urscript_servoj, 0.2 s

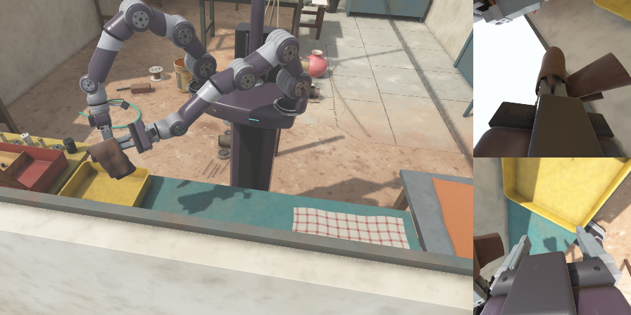R joints 39 28 21 93 32 39 -17, 434 -397 274, 25 23 -94, -69 -63 -34, 94. L joints -45 26 78 23 0 -30 -139, 537 -293 370, 70 -70 -12, 48 59 -65, 9. Torso joints 838. Base. Camera 1115 322 1032, -70 -23 -68, -34 94 3
servoj([0.6832, 0.4858, 0.3729, 1.6307, 0.5645, 0.6837, -0.3028]) # right
rq_move(1) # right
servoj([-0.7909, 0.4598, 1.3557, 0.3968, 0.0050, -0.5282, -2.4308]) # left
rq_move(230) # left
set_torso([0.838])
set_base([0.000, 0.000, 0.0000])

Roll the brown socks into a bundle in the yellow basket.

servoj([0.6831, 0.4865, 0.3722, 1.6305, 0.5644, 0.6848, -0.3025]) # right
servoj([-0.8029, 0.6221, 1.3293, 0.3569, -0.0006, -0.6208, -2.5994]) # left
rq_move(240) # left
set_base([0.000, 0.000, -0.0001])
